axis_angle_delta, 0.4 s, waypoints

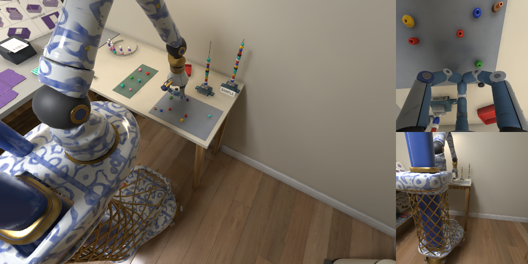R 473 -57 818, 1 0 -100, 58 81 0, 3, tips 0 -9 133, 8 5 133, -8 5 133. Base. Camera -58 -402 1479, 50 21 -84, 47 -88 6

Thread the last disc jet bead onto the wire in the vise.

position: 1.0 0.8 -0.1; rotation: -0.03 0.04 1.00 1.5; gripper: 1.5; thumb: 0.0 -0.9 0.0; index: 0.7 0.4 0.0; middle: -0.8 0.4 -0.1
base: 0.0 0.0 0.0
